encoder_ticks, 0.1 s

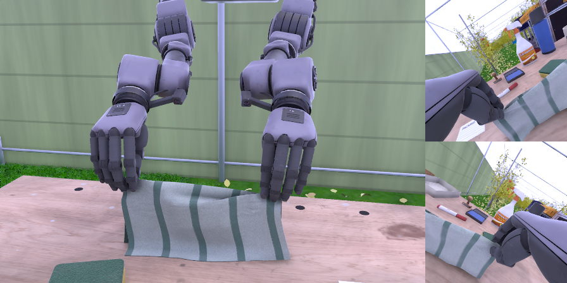R joints 40 -13 40 -20 -25 19, 752 -111 111, 34 10 -94, 94 -1 34, 0, tips 15 43 122, 21 55 125, 5 54 125, -11 50 122, -29 52 109. L joints 41 -13 39 -17 -24 16, 753 104 110, 33 -13 -93, -94 1 -34, 0, tips 13 -33 126, 20 -46 124, 5 -47 126, -11 -47 122, -28 -48 109. Torso joints 614. Base. Camera 1323 104 359, -95 -14 -29, -14 99 -1
2507,1896,2506,1815,1764,2266,0,15,43,122,21,55,125,5,54,125,-11,50,122,-29,52,109,2515,1896,2495,1857,1771,2228,0,13,-33,126,20,-46,124,5,-47,126,-11,-47,122,-28,-48,109,614,0,0,2048

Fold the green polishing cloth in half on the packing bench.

2411,1902,2690,1991,1693,2124,0,17,53,118,20,48,122,5,51,123,-11,50,122,-29,53,109,2420,1904,2682,2038,1689,2090,0,17,-59,117,19,-37,120,5,-41,123,-11,-48,122,-29,-49,109,614,0,0,2048
